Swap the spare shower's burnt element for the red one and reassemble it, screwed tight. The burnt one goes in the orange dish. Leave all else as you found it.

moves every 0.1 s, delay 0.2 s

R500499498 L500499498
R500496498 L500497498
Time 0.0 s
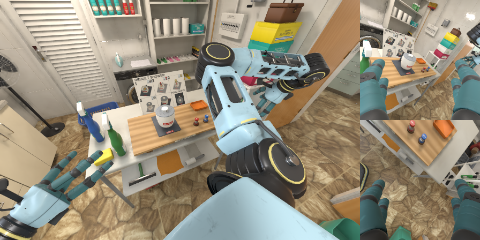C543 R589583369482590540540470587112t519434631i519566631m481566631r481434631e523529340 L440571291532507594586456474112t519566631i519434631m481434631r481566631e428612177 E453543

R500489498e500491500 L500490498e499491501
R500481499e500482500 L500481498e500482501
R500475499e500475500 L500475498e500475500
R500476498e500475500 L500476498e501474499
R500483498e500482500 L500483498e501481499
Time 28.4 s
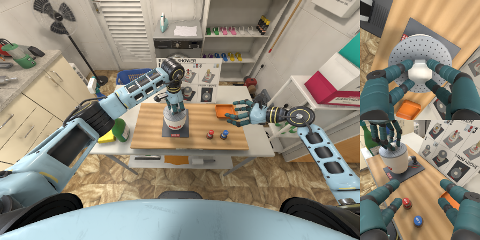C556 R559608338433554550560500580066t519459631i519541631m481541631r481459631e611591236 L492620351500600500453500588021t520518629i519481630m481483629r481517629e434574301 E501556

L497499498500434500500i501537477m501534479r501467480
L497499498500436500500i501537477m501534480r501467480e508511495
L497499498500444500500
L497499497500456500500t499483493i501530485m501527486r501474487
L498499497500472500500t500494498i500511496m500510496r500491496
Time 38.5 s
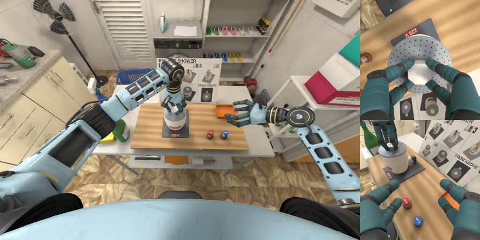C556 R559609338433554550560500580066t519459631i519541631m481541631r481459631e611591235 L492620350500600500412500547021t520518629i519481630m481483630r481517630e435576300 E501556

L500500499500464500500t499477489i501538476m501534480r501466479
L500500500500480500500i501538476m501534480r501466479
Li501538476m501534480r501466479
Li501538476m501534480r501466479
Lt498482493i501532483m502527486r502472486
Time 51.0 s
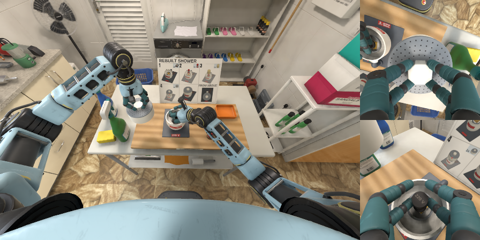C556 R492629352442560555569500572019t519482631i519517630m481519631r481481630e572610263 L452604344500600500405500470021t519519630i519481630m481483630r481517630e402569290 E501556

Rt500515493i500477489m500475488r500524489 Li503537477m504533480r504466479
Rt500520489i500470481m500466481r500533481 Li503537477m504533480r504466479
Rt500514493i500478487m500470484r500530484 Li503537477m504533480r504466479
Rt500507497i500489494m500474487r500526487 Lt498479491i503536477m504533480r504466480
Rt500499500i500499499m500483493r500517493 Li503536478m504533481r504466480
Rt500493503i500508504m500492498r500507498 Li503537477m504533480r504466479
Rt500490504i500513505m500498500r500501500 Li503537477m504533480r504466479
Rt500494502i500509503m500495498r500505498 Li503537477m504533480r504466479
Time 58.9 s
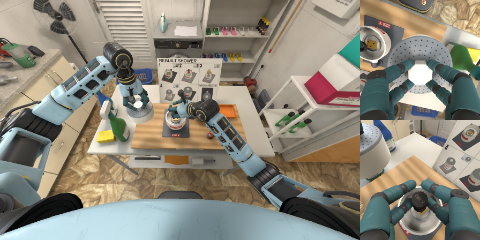C556 R492619352442560555569500572000t519491627i519504625m481516630r481483630e571609265 L452604344500600500405500470021t519519630i519481630m481483629r481517630e402569290 E501556

R506499501500501500500t500501500i500498499m500479490r500521490 Li504537476m504533480r504465478
R514498503500503500500t500495503i500507504m500489496r500512496 Li504537476m504533480r504465478
R529498508500505500500t500488504i500516506m500499500r500502500 Li504537476m504533480r504465478
R544500512500508500500 Li504537476m504533480r504465478
R557503516500510500500t500498501i500503501m500490497r500509497e522497491 Li504537476m504533480r504465478
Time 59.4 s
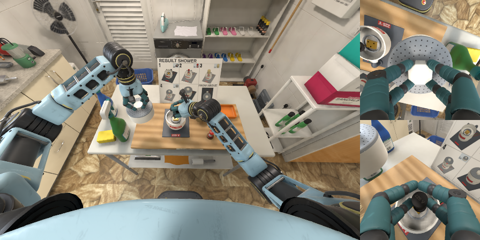C556 R495619353443560556571500571000t519489628i519505625m481517630r481482630e572609265 L452604344500600500405500470021t519519630i519481630m481483629r481517630e402569290 E501556

R563506518500511500500t500512495i500484492m500477489r500523489e523497489 Li504537476m504533480r504465478
R565509519500512500500t500523489i500469481m500465479r500535479 Li504537476m504533480r504465478
R566511519500512500500t500520489i500472482m500464477r500537477 Li504537476m504533480r504465478
R566512519500513500500t500511494i500484490m500466479r500534480 Li504537476m504533480r504465478
R566513520501512499500t500505498i500493496m500474486r500526487e518495493 Li504537476m504533480r504465478
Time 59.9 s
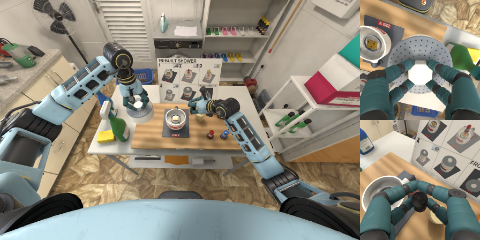C556 R519621361452560564580501560000t519492626i519502623m481516630r481483630e581608262 L452604344500600500405500470021t519519630i519481630m481483629r481517630e402569290 E501556

R565514519501512499500t500499501i500501501m500482492r500518492 Li504537476m504533480r504465478
R565515519500512499500t500492503i500510504m500492497r500508497 Li504537476m504533480r504465478
R564516519500513500500t500488504i500516506m500499499r500501499 Li504537476m504533480r504465478
R564518519500513500500t500492503i500512505m500497499r500503499 Li504537476m504533480r504465478
R561521518500512500500t500505498i500494497m500483493r500517493e505496503 Li504537476m504533480r504465478
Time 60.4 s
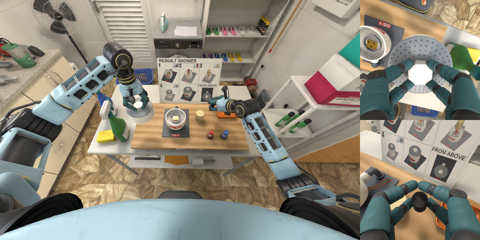C556 R547627370464560571589500545003t519488628i519507625m481517630r481482630e590605258 L452604344500600500405500470021t519519630i519481630m481483629r481517630e401569290 E501556

R558524517500512499500t500519492i500475487m500469484r500531485 Li504537476m504533480r504465478
R546524513500510499500t500523488i500468480m500463477r500537478 Li504537476m504533480r504465478
R532521508500508499500t500515492i500478486m500464478r500536478 Li504537476m504533480r504465478
R518514504t500509495i500487492m500469482r500531482 Li504537476m504533480r504465478
Rt500503499i500496498m500477489r500523489 Li504537476m504533480r504465478
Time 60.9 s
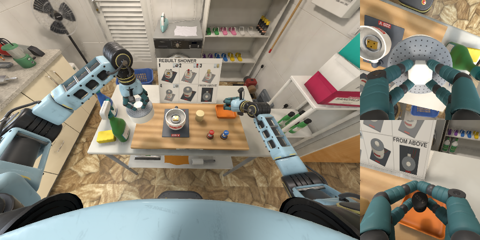C556 R572637378476561576596501529000t519492626i519502623m481516630r481483630e593603260 L452604344500600500405500470021t519519630i519481630m481483629r481517630e401569290 E501556

Rt500496502i500505503m500486495r500514495 Li504537476m504533480r504465478
Rt500490504i500514506m500496499r500504499 Li504537476m504533480r504465478
Rt500489504i500515506m500498500r500501500 Li504537476m504533480r504465478
Rt500497501i500505502m500490497r500509497 Li504537476m504533480r504465478
Rt500511495i500486493m500477490r500522490 Li504537476m504533480r504465478
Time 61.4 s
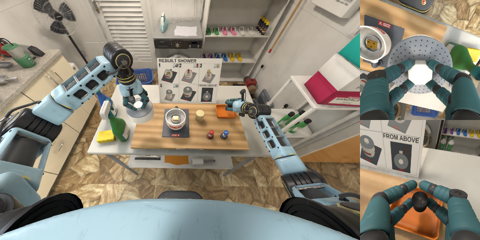C556 R575640379479561577596500527007t519486629i519509627m481517631r481482630e593602260 L452604344500600500405500470021t519519630i519481630m481483629r481517630e401569290 E501556

Rt500522489i500471482m500465479r500535480 Li504537476m504533480r504465478
R499499499t500520489i500472481m500464476r500537477 Li504537477m504533480r504465478
Rt500511494i500483489m500466479r500534480 Li504537477m504533480r504465478
Rt500504498i500492496m500474486r500527487 Li504537476m504533480r504465478
Rt500498501i500501500m500483492r500518492 Li504537476m504533480r504465478
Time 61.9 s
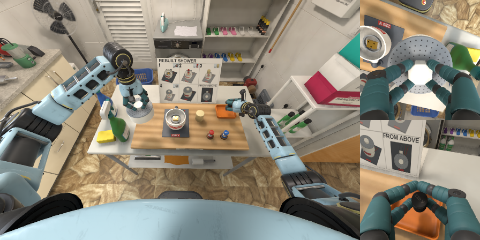C556 R575640379479561577596500527000t519492625i519502623m481515630r481483630e593602260 L452604344500600500405500470021t519519630i519481630m481483629r481517630e401569290 E501556

Rt500492503i500510504m500492497r500508497 Li504537477m504533480r504465478
Rt500489505i500516506m500499500r500502500 Li504537477m504533480r504465478
Rt500493503i500511505m500495499r500505499 Li504537476m504533480r504465477
Rt500507497i500491496m500481491r500520492 Li504537476m504533480r504465477
Rt500520490i500473484m500467481r500533481 Li504537476m504533480r504465477
Rt500522488i500469480m500463476r500537476 Li504537477m504533480r504465478
